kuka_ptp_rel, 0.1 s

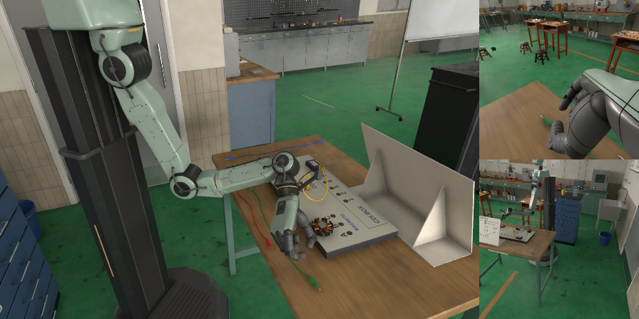R joints -14 14 98 -49 -97 119, 645 -48 72, 57 -15 -81, -26 -97 0, 11, tips 22 35 129, 23 78 130, 8 52 90, -14 48 79. Torso joints 680. Base. Camera 758 -650 700, -40 78 -48, 90 43 -5

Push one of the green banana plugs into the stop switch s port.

PTP_REL {A1 0.03, A2 0.51, A3 -2.52, A4 0.02, A5 -0.10, A6 2.02}
GRIP(10.8)
